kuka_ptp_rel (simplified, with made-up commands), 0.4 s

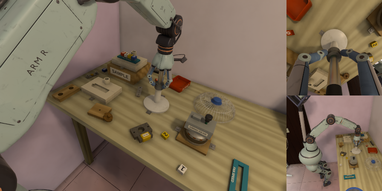R joints 27 38 75 5 59 165, 517 -274 133, 0 0 -100, -97 24 0, 39, tips 0 -28 147, 24 14 147, -23 13 147. Torso joints 253. Camera -80 -249 529, 78 6 -63, 13 -99 7

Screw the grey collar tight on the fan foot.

PTP_REL {A1 0.05, A2 0.09, A3 -0.14, A4 0.18, A5 -0.07, A6 -31.50}
GRIP(50.4)
SET_thumb({thumb_x 0.0, thumb_y -6.0, thumb_z -0.6})
SET_index({index_x 3.9, index_y 2.0, index_z 0.5})
SET_middle({middle_x -5.3, middle_y 3.3, middle_z -0.5})
